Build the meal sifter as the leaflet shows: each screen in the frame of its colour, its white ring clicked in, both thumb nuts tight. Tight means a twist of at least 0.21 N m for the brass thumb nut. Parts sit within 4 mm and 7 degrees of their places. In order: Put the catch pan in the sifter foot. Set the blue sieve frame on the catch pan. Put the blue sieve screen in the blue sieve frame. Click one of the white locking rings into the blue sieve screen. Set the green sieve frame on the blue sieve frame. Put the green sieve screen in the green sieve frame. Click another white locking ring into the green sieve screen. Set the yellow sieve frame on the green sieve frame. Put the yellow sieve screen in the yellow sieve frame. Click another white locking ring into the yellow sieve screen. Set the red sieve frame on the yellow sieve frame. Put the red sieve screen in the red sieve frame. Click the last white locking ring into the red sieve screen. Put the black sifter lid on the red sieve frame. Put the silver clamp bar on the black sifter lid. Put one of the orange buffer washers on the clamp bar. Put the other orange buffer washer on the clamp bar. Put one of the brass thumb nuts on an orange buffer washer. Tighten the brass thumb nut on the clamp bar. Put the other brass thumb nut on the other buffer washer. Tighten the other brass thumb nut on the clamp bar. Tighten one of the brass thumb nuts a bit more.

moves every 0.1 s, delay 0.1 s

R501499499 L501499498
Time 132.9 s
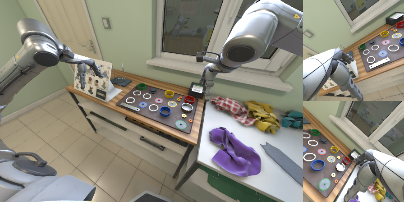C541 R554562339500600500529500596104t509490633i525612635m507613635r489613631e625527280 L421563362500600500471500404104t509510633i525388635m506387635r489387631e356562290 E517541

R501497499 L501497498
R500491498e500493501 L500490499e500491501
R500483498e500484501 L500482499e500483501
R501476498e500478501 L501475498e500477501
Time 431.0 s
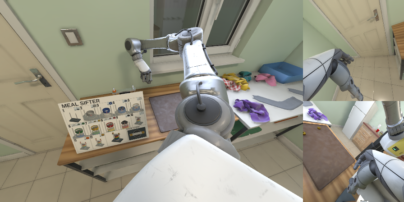C545 R489599393500600500562500421017t516527622i517574624m507547580r489544571e540533372 L342562205500600500579500438104t509510633i525388635m506387635r489387631e384561119 E449545

R554520504500486500500
R554519504500486499500
R554519504500485499500
R553519505500486499500
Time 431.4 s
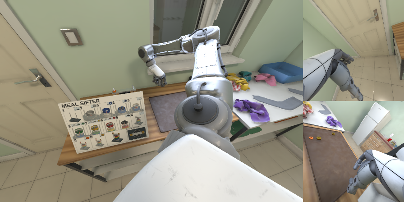C545 R512608395500600500577500436017t516527622i517574624m507547580r489544571e555532368 L342562206500600500579500438104t509510633i525388635m506387635r489387631e384561119 E449545

R552519507500486500500
R552519509500486500500
R552519512500486500500
R550519516501486499500
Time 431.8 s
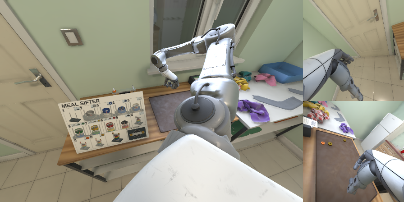C545 R534617399499600499589500454017t516527622i517574624m507547580r489544571e567530363 L341562206500600500579500438104t509510633i525388635m506387635r489387631e384561119 E449545

R549518519501486499500
R549519521501486500500
R548519523501486500500
R547519523501486500500
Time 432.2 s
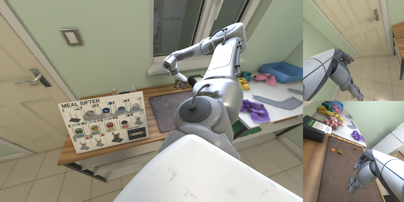C545 R555626408500600499596500473017t516527622i517574624m507547580r489544571e573529359 L341562206500600500579500438104t509510633i525388635m506387635r489387631e384561119 E449545

R547518523501486500500
R547518524501486500500
R547518524502486500500
R545518522502486500500
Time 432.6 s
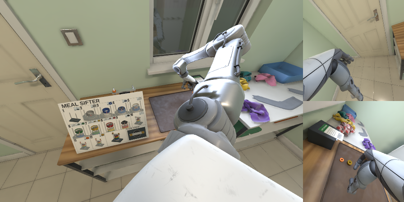C545 R575634418500600498600500494017t516527622i517574624m507547580r489544571e576530358 L341562206500600500579500438104t509510633i525388635m506387635r489387631e384561119 E449545

R540516519502488500500
R532512516502491500500
R524509512502493500500
R515506508501495500500
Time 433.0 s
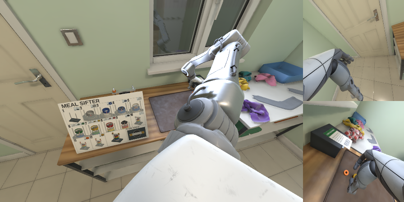C545 R590641426500600499600500510017t516527622i517574624m507547580r489544571e576534358 L341562206500600500579500438104t509510633i525388635m506387635r489387631e383561119 E449545

R508503504
R503501501501499500500
hold
hold
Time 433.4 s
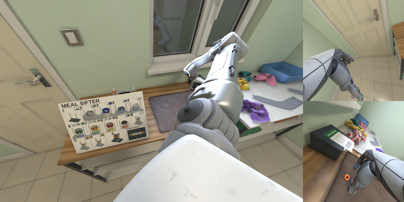C545 R594642428500600499599500514017t516527622i517574624m507547580r489544571e577536359 L341562206500600500579500438104t509510633i525388635m506387635r489387631e383560119 E449545

hold
hold
hold
R499498499
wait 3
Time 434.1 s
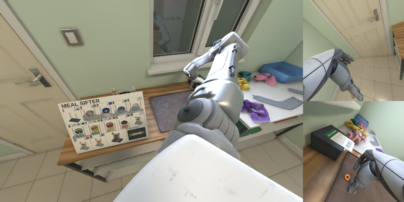C545 R593642428500600500599500514017t516527622i517574624m507547580r489544571e577536359 L341562206500600500579500438104t509510633i525388635m506387635r489387631e383560119 E449545

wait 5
R500510498501500498500
R500521498501500497500e488513509
R500524499e489517509
R500518500500500499500e492514506
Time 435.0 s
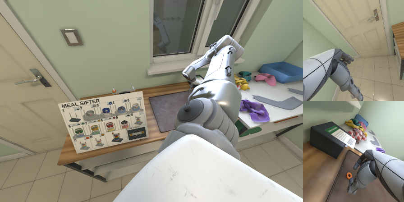C545 R593648428502600500599497514017t516527622i517574624m507547580r489544571e574539360 L341562206500600500579500438104t509510633i525388635m506387635r489387631e383561119 E449545

R502513498
R500507499
hold
hold
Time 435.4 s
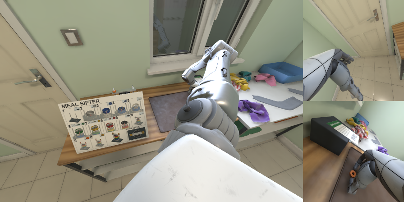C545 R594653428503600500599497513017t516527622i517574624m507547580r489544571e572543362 L341562206500600500579500438104t509510633i525388635m506387635r489387631e384561119 E449545

hold
Rt500501500i500498500
R500500499t501504500i501495500
hold
Rt501504500i501495500
Rt500504500i500495500
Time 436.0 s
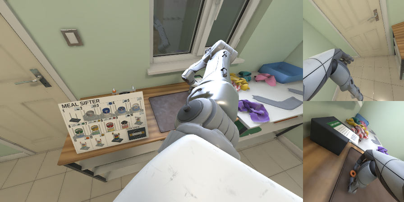C545 R594653428503600500599497513013t516530622i518572624m507547580r489544571e572544362 L341562206500600500579500438104t509510633i525388635m506387635r489387631e384561119 E449545

Rt500504500i500495500
Rt500504501i500495500
Rt501504501i501495500
Rt500501500i500499499
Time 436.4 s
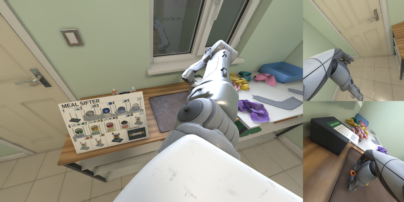C545 R594653428503600500599497513008t517534622i518569624m507547580r489544571e572544362 L341562206500600500579500438104t509510633i525388635m506387635r489387631e384561119 E449545

Rt500502498i501496498m500500499r500500499
R499499499m500500497r500500497
R500496499t500503499i501495499
R500493499m500500497r500500497
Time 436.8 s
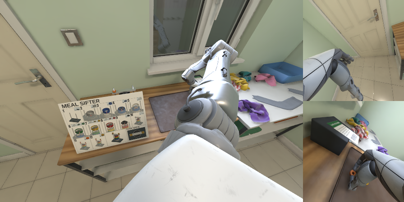C545 R594653428503600500599497513007t517534622i519567623m507547578r489544569e572543362 L341562206500600500579500438104t509510633i525388635m506387635r489387631e384561119 E449545

R500489499
R500484499i500497499m500500497r500501498
R501481499
R501481499
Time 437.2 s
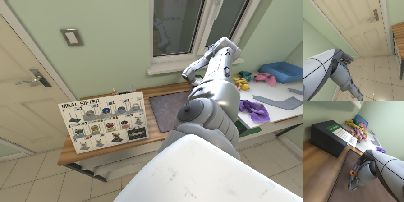C545 R594648428503600500599497513007t517534622i518567624m507547575r489544566e573540361 L341562206500600500579500438104t509510633i525388635m506387635r489387631e384561119 E449545

R500482499
R499488499
R500493499
hold
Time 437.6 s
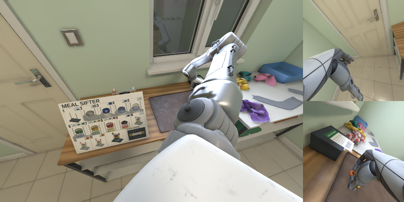C545 R593642428503600500599497513006t517534622i518567624m507547574r489545566e575536359 L341562206500600500579500438104t509510633i525388635m506387635r489387631e384561119 E449545

hold
hold
R494495493500502500500
R487490487500505500500
R478485480501509500500
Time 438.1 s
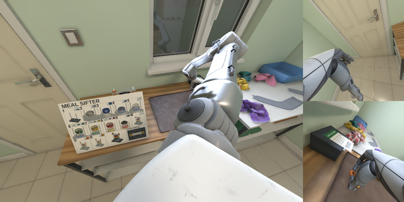C545 R593642427503600500599497512006t517534622i518567624m507547574r489545566e576535359 L341562206500600500579500438104t509510633i525388635m506387635r489387631e383561119 E449545

R472482475500511500500
R466480471500513501500
R463478468500515501500
R461477466500515501500
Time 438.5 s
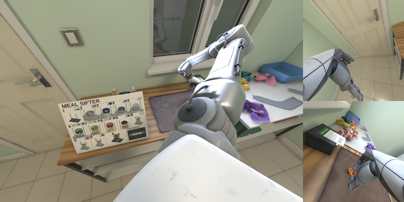C545 R582635418503600501600497498006t517534622i518567624m507547574r489545566e578529356 L341562206500600500579500438104t509510633i525388635m506387635r489387631e384561119 E449545

R461477466499515500500
R461477466499515500500
R460477467499516501500
R460477468499516501500
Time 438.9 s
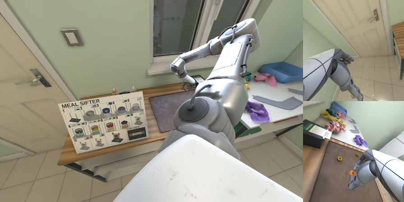C545 R565626404503600502597498476006t517534622i518567624m507547574r489545566e579525354 L341562206500600500579500438104t509510633i525388635m506387635r489387631e384561119 E449545

R459477471499516501500
R456477476499516501500
R452476483499516501500
R451476491499516501500
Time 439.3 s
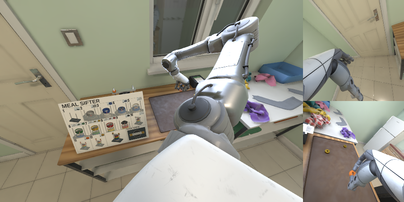C545 R548616392502600502589499455006t517534622i518567624m507547574r489545566e578524355 L341562206500600500579500438104t509510633i525388635m506387635r489387631e384561119 E449545

R450477497499516501500e475507517
R449477501499516501500
R449477504499515501500
R450478505499515501500
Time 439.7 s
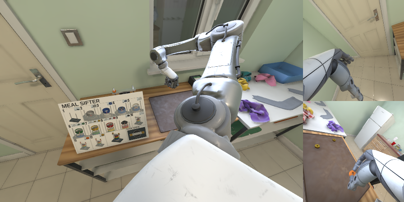C545 R526606390501600501576499435006t517535622i518567624m507547574r489545566e569527361 L341562206500600500579500438104t509510633i525388635m506387635r489387631e384561119 E449545

R449477506500515501500
R449477505500515501500
R449479505500515501500
R448483503500516501500
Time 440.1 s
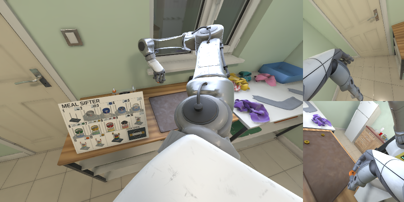C545 R505597392501600500561499420006t517535622i518567624m507547574r489545566e555531368 L341562206500600500579500438104t509510633i525388635m506387635r489387631e384561119 E449545

R447488500501516501500
R446497496501516501500
R447505493500515501500e461511507
R454511491500513501500e467511505
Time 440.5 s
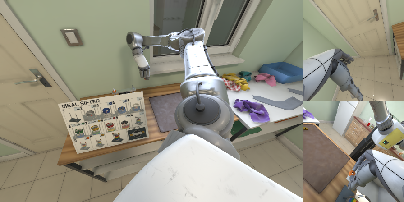C545 R483592393501600500541500409006t517535622i518567624m507547574r489545566e539534372 L342562206500600500579500438104t509510633i525388635m506387635r489387631e384561119 E449545

R463514491501511501500e475511503
R473513492501508501500e481510502
R481510493500506501500e486507501
R489506496e492505500
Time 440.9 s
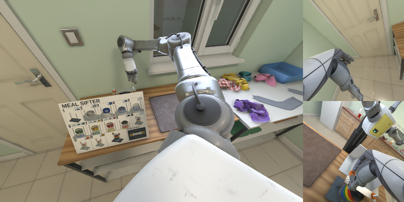C545 R466597389501600500526500403006t517535622i518567624m507547574r489545566e529538373 L342562205500600500579500438104t509510633i525388635m506387635r489387631e384561119 E449545

R495503498500502501500
R499501499
hold
hold
